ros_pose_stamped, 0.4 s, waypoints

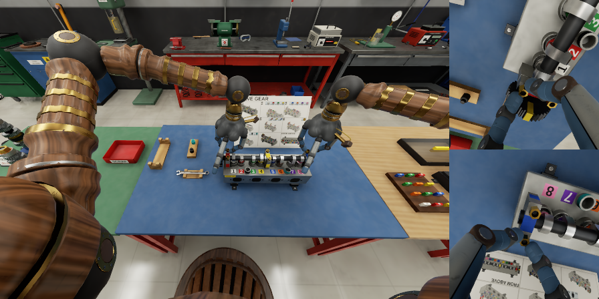R 628 -285 179, 0 0 -100, 33 94 0, 10, tips 0 -15 179, 146 0 158, 0 15 179, -142 0 161. L 567 78 178, -1 9 -100, -22 -97 -8, 11, tips 0 15 180, 143 0 161, 1 -15 180, -146 0 158. Base. Head 10 48. Camera 115 12 689, 65 12 -75, 18 -98 0
right_pose: {position: {x: 0.6280, y: -0.2848, z: 0.1786}, orientation: {x: 0.167, y: 0.986, z: 0.000, w: 0.000}}
right_gripper: {position: 0.0104}
right_thumb: {thumb_x: 0.0000, thumb_y: -0.0149, thumb_z: 0.1790}
right_index: {index_x: 0.1459, index_y: 0.0000, index_z: 0.1577}
right_middle: {middle_x: 0.0000, middle_y: 0.0151, middle_z: 0.1794}
right_ring: {ring_x: -0.1421, ring_y: 0.0000, ring_z: 0.1611}
left_pose: {position: {x: 0.5667, y: 0.0777, z: 0.1781}, orientation: {x: -0.993, y: 0.108, z: 0.010, w: 0.043}}
left_gripper: {position: 0.0105}
left_thumb: {thumb_x: 0.0000, thumb_y: 0.0148, thumb_z: 0.1797}
left_index: {index_x: 0.1427, index_y: -0.0001, index_z: 0.1606}
left_middle: {middle_x: 0.0010, middle_y: -0.0153, middle_z: 0.1798}
left_ring: {ring_x: -0.1458, ring_y: -0.0001, ring_z: 0.1575}
base: {forward: 0.0000, left: 0.0000, turn_left: 0.000}
head: {pan: 0.176, tilt: 0.841}

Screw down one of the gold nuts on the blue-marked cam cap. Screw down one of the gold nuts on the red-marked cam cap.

right_pose: {position: {x: 0.6280, y: -0.2850, z: 0.1786}, orientation: {x: 0.366, y: 0.930, z: 0.001, w: -0.001}}
right_gripper: {position: 0.0000}
right_thumb: {thumb_x: 0.0000, thumb_y: -0.0076, thumb_z: 0.1747}
right_index: {index_x: 0.1379, index_y: 0.0000, index_z: 0.1647}
right_middle: {middle_x: 0.0002, middle_y: 0.0029, middle_z: 0.1723}
right_ring: {ring_x: -0.1377, ring_y: 0.0000, ring_z: 0.1644}
left_pose: {position: {x: 0.5666, y: 0.0775, z: 0.1775}, orientation: {x: -0.953, y: 0.299, z: 0.019, w: 0.041}}
left_gripper: {position: 0.0000}
left_thumb: {thumb_x: 0.0000, thumb_y: 0.0078, thumb_z: 0.1747}
left_index: {index_x: 0.1333, index_y: -0.0001, index_z: 0.1678}
left_middle: {middle_x: 0.0004, middle_y: -0.0048, middle_z: 0.1737}
left_ring: {ring_x: -0.1355, ring_y: -0.0001, ring_z: 0.1656}
